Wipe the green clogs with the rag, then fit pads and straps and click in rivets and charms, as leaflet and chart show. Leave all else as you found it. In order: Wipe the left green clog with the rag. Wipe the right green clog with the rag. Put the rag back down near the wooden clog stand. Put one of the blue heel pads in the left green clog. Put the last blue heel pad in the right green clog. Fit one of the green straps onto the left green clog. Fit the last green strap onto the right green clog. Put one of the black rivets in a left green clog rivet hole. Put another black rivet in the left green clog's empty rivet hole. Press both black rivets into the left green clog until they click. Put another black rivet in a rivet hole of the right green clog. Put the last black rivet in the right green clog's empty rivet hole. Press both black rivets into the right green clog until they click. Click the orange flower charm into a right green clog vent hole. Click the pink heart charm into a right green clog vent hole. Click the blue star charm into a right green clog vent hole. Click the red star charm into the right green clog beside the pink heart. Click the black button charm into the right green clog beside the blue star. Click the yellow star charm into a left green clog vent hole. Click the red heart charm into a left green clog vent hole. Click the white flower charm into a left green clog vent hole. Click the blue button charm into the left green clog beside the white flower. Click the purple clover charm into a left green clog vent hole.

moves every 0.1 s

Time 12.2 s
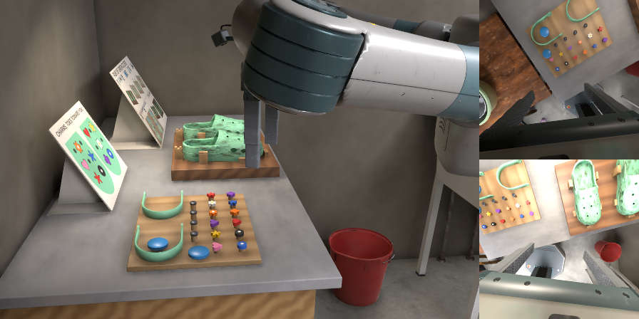C520 R527565543500600500529500596128e566516616 L511569450500600500529500596128e517513366

R501499500 L501499500
B501497497
B503490489
B505479478
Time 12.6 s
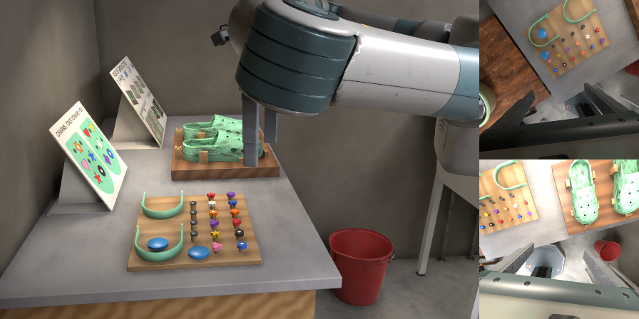C520 R528565547500600501531499595128e568516618 L511569454500600501531499595128e515513369

B508468467
B510458457
B512450448
B513443441
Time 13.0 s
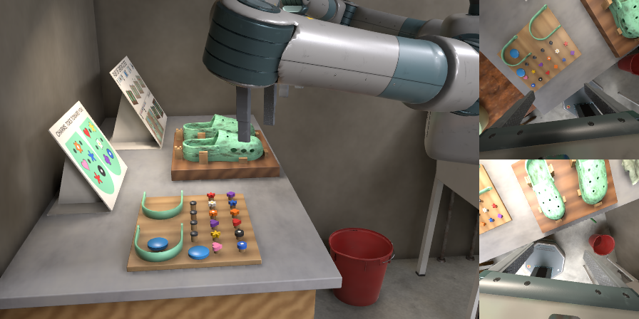C520 R540565582500600500544500590128e587517643 L510569492501600500544500590128e504513403

B514438435
B514435431
B514433429
B514432429
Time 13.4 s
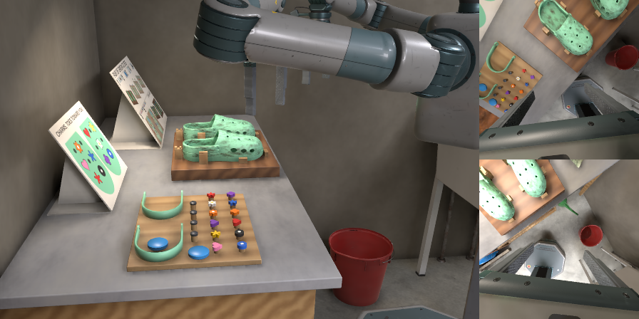C520 R567565627500600500561500579128e624516677 L519569545501600500561500579128e496513458

B514434432
R502499499 B514439436
B513444441
B512451448
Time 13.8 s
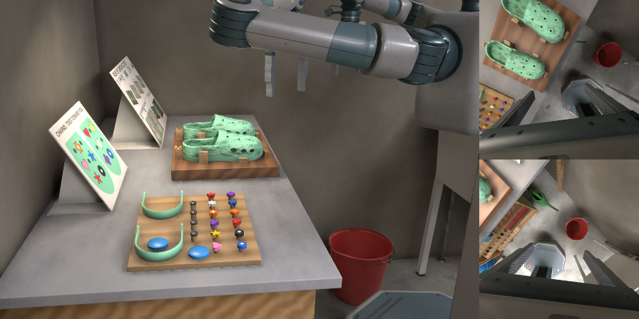C520 R599565664500600500574500567128e666516703 L537569592500600499574500567128e498513512

B510460457
B507470467
B505480478
B503490490
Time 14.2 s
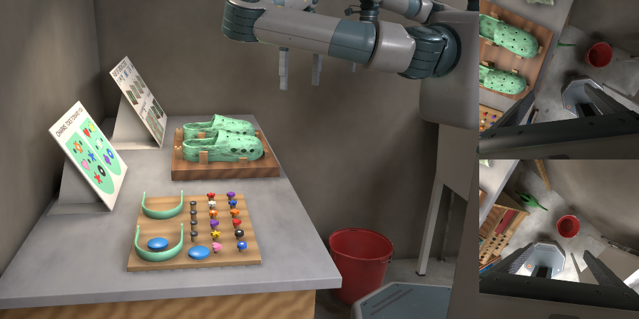C520 R616565679500600500580501560128e689516713 L549568613500600499580500560128e503513540

hold
hold
hold
hold
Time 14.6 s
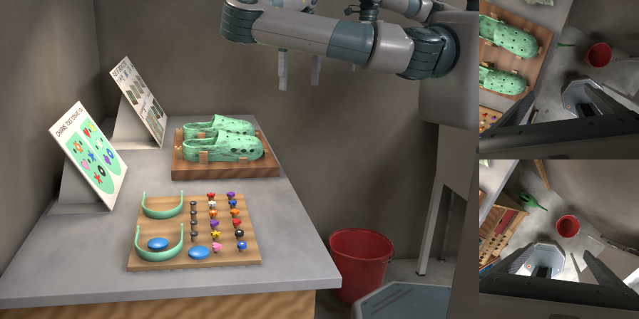C520 R615565678500600500580500560128e690516714 L548569612500600500580500560128e503513541

hold
L494496508500498500480
L485493516500495500500
L473494527500491500500
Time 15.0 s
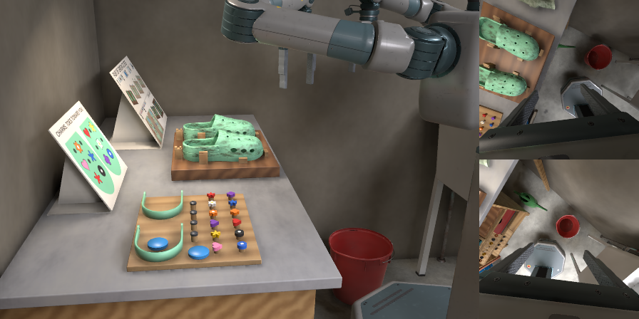C520 R616565679500600500580500560128e690516714 L545567616501600500578500563108e503513542

L466498536500487500500
L460506542500484501500e501504522
L458513545500482501500e502505526
L457518545501481501500
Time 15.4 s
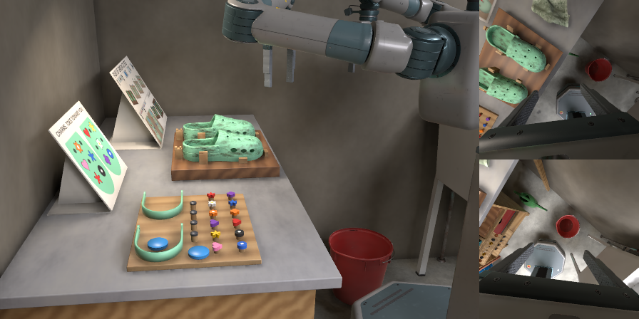C520 R616565679500600500580500560128e690516714 L531570630501600499565500576108e504514549

L457521545501479501500
L457523544501478501500
L457526544501477501500
L457527544501477502500
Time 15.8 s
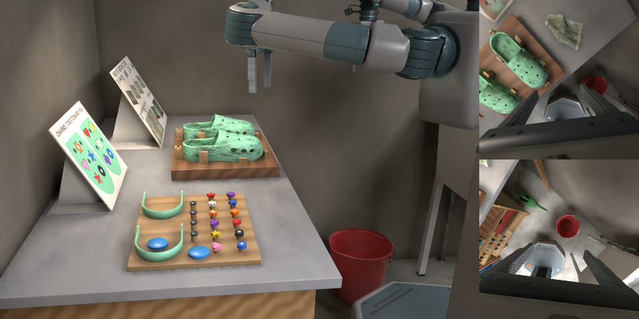C520 R616565679500600500580500560128e690516714 L517578645502600499543500590108e505518559

L458529544501477502500
L459530543501478502500e511514541
L460531543501478501500e514514544
L460532542501479501500
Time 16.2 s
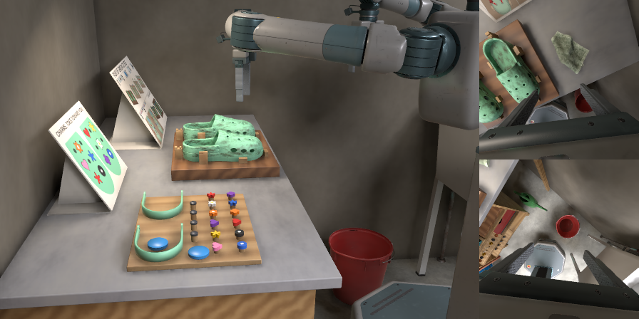C520 R616565679500600500580500560128e690516714 L502588659501600499518501598108e508522573

L461533541501481502500
L463534538501483502500
L467533535501485502500
L473528528501488502500
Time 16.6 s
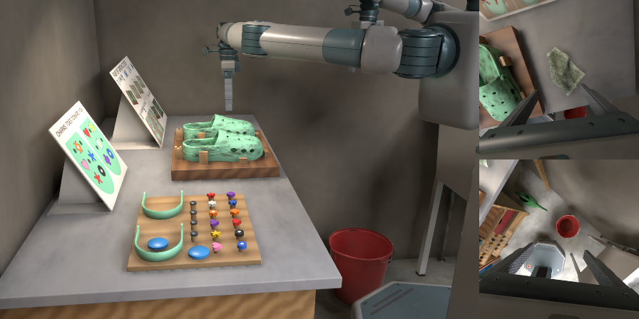C520 R616565679500600500580500560128e690516714 L490600672501600499498501600108e515529589

L481522521501492502500
L489513512
L495506505501498501500
L499501501
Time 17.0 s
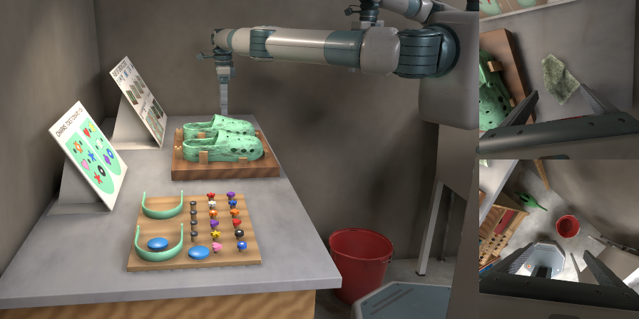C520 R616565679500600500580500560128e690516714 L485605677500600500493500600108e521533599

hold
hold
hold
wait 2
L502498498
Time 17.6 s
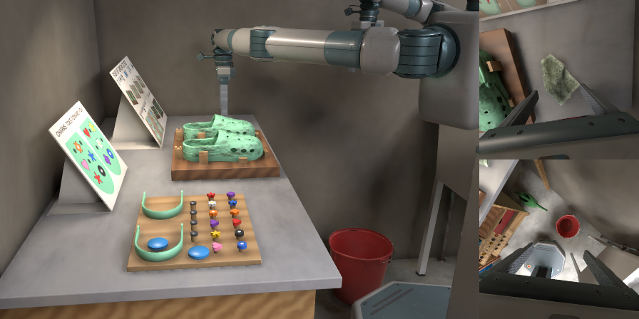C520 R616565679500600500580500560128e690516714 L485605677500600500493500600108e521533599

L503497497
hold
L502498498
hold
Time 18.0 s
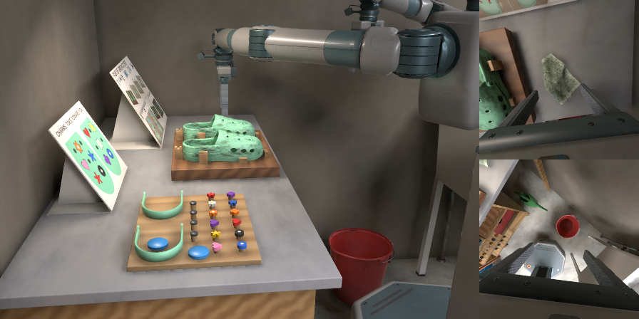C520 R616565679500600500580500560128e690516714 L486604676500600500493500600108e521532598

hold
hold
L501508498500497500500
L500518498500495500500
L500526498500494500500
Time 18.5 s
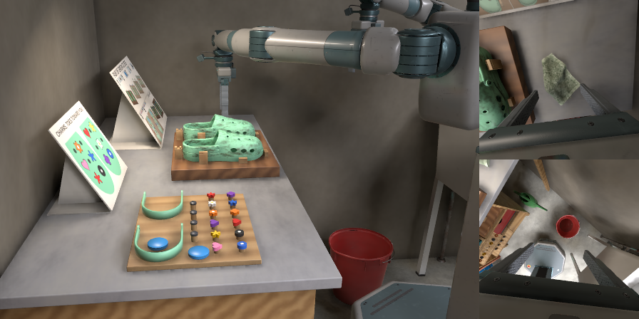C520 R616565679500600500580500560128e690516714 L486607676500600500490500600108e521534598

L500528499500495500500
L501527499
L501525499
L501522499
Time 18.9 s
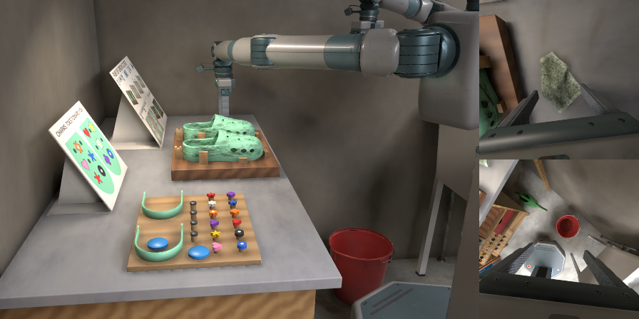C520 R616565679500600500580500560128e690516714 L485616676501600500486500599108e522539600

L502520498
L501513498
L501506498
hold
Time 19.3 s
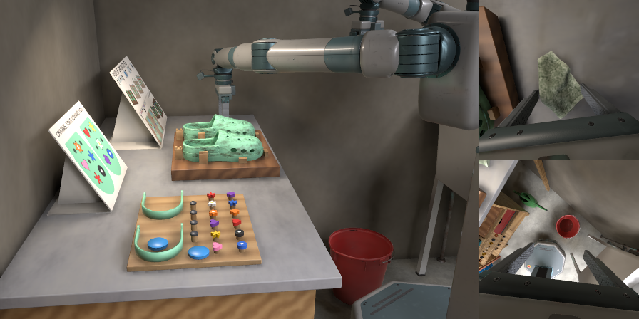C520 R616565679500600500580500560128e690516714 L485622676500600500486500599108e523542600

hold
hold
L502499499500500500460
L502499499500500500460
L502498498500500500460
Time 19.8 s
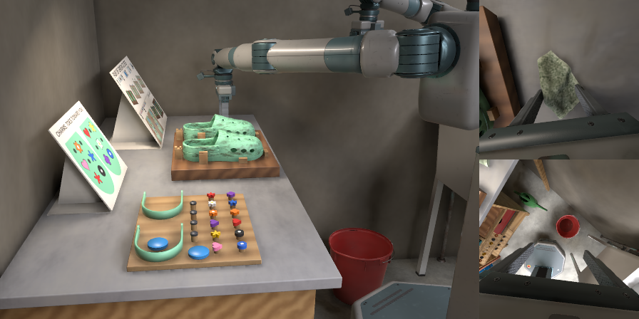C520 R616565679500600500580500560128e690516714 L485622677500600500486500599068e523542600

L501498498500500500460
L501498498500500500490
L501499499500500500490
L502499499500500501490
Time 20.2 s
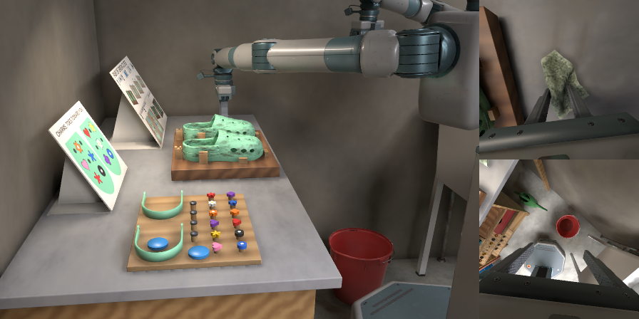C520 R616565679500600500580500560128e690516714 L485622676501600500486500599029e523542601

L502499499500500501490
L501499498500500500491
L501498498500500500491
L501499498500500500494
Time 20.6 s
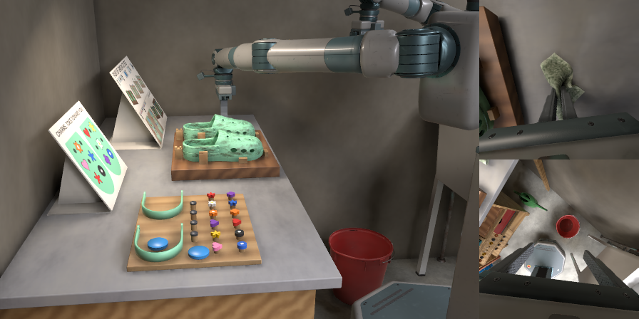C520 R616565679500600500580500560128e690516714 L485622676500600500486500599012e523542600

L502499499500500500494
L501499498500500500495
L501499498500500500495
L501499498500500500495
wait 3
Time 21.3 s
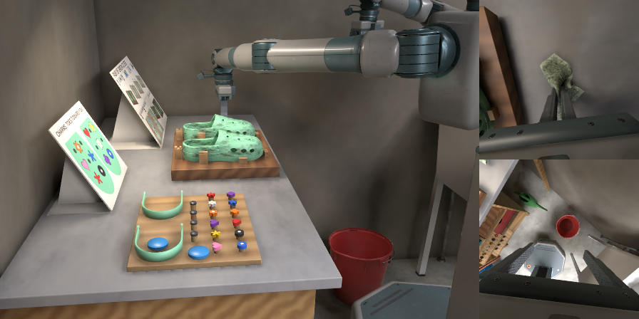C520 R616565679500600500580500560128e690516714 L485622676500600500486500599009e523542600

L502493499
L502482499
L501467498
L501453498
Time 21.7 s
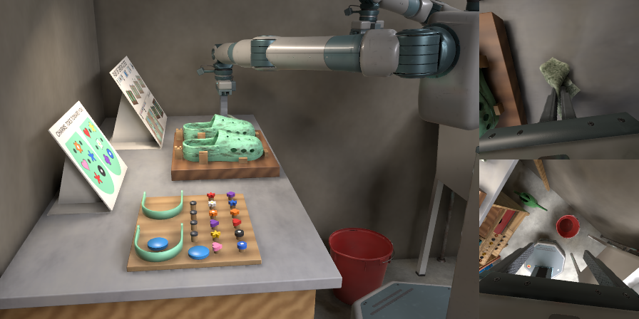C520 R616565679500600500580500560128e690516714 L485616677500600500486500599009e522540600

L502444497
L503440496500498500500
L505445491500493500500
L508455483500486500500
